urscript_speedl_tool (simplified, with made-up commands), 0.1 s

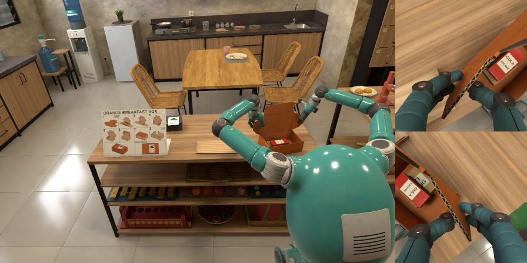R 601 859 1409, -31 93 20, 60 2 80, 0, tips 0 -7 145, 12 5 146, -12 14 148. L 325 860 1362, 23 93 30, 83 -2 -55, 3, tips 0 9 145, 12 -5 146, -12 -17 148. Base. Camera 1813, -3 54 84, 100 6 0

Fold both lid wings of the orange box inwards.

right: speedl(in_tool([0.004, -0.061, 0.007, -0.26, 0.08, 0.99]), a=5)
right: rq_move(255)
right: set_thumb([0.000, 0.010, -0.012])
right: set_index([0.000, 0.000, 0.000])
right: set_middle([0.000, -0.016, -0.011])
left: speedl(in_tool([0.005, 0.058, 0.000, 0.26, 0.02, -1.01]), a=5)
left: rq_move(255)
left: set_thumb([0.000, -0.087, -0.065])
left: set_index([0.000, 0.075, -0.053])
left: set_middle([0.000, 0.071, -0.050])
set_base([0.000, 0.000, 0.00])
